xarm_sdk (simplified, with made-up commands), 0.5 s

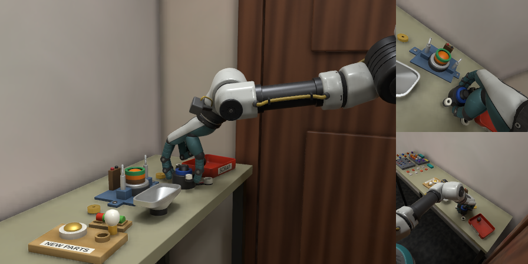R 435 -508 26, 0 0 -100, 85 -52 0, 52, tips 15 13 124, 24 80 125, 5 80 125, -10 42 56, -22 42 51. Base. Camera 412 359 284, -1 -98 -18, -100 1 0
arm.set_servo_cartesian([435.2, -508.2, 25.9, -179.8, 0.0, 58.7])
arm.set_gripper_position(465)
arm.move_thumb(14.8, 12.7, 124.5)
arm.move_index(23.6, 80.1, 125.4)
arm.move_middle(5.3, 80.4, 125.4)
arm.move_ring(-10.4, 42.2, 56.0)
arm.move_little(-21.9, 41.9, 50.8)
base.move(0.0, 0.0, 0.0)

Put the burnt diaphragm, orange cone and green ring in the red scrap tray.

arm.set_servo_cartesian([435.1, -508.4, 50.5, -179.9, 0.1, 58.9])
arm.set_gripper_position(523)
arm.move_thumb(14.9, 9.8, 124.5)
arm.move_index(23.6, 83.3, 125.5)
arm.move_middle(6.3, 83.6, 125.4)
arm.move_ring(-10.2, 40.4, 61.9)
arm.move_little(-21.3, 39.8, 58.0)
base.move(-0.1, 0.1, 0.0)
